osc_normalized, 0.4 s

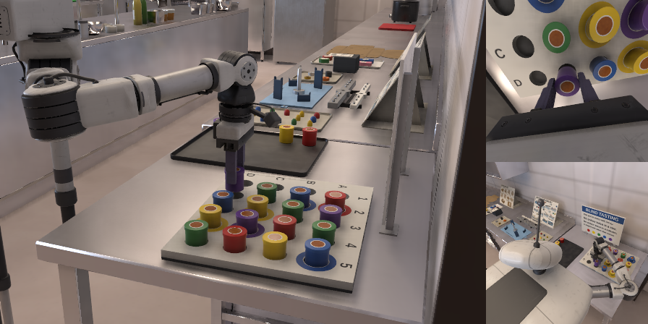R 668 9 70, 0 1 -100, 2 -100 -1, 42. Base. Camera 1018 -999 487, -29 89 -34, 95 32 2

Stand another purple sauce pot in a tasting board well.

[-0.002, 0.002, -0.155, 0.000, 0.000, 0.000, -0.01, 0.000, 0.000, 0.000]
